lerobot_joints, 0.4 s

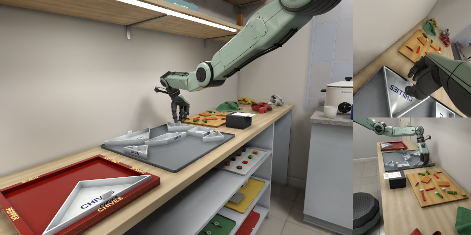R joints 20 56 37 -29 -83 73, 757 -335 54, 0 11 -99, -2 -99 -11, 27, tips 20 33 149, 31 79 150, 8 79 150, -13 48 80. Torso joints 619. Base. Camera -2 628 333, 61 -76 -21, -78 -62 -4
{"j1.pos": 19.7, "j2.pos": 55.8, "j3.pos": 36.8, "j4.pos": -29.4, "j5.pos": -82.8, "j6.pos": 72.7, "grip.pos": 23, "thumb_x.pos": 19.9, "thumb_y.pos": 33.1, "thumb_z.pos": 148.8, "index_x.pos": 30.6, "index_y.pos": 79.1, "index_z.pos": 149.9, "middle_x.pos": 8.1, "middle_y.pos": 79.1, "middle_z.pos": 149.8, "ring_x.pos": -13.1, "ring_y.pos": 48.1, "ring_z.pos": 79.7, "t1.pos": 619.2, "forward.pos": 0.0, "left.pos": 0.0, "turn_left.pos": 0.0}

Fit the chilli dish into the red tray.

{"j1.pos": 19.7, "j2.pos": 56.5, "j3.pos": 31.9, "j4.pos": -29.7, "j5.pos": -79.0, "j6.pos": 74.8, "grip.pos": 23, "thumb_x.pos": 19.9, "thumb_y.pos": 33.2, "thumb_z.pos": 148.8, "index_x.pos": 30.6, "index_y.pos": 78.7, "index_z.pos": 149.9, "middle_x.pos": 8.1, "middle_y.pos": 79.1, "middle_z.pos": 149.7, "ring_x.pos": -13.1, "ring_y.pos": 48.1, "ring_z.pos": 79.6, "t1.pos": 619.2, "forward.pos": 0.0, "left.pos": 0.0, "turn_left.pos": 0.0}
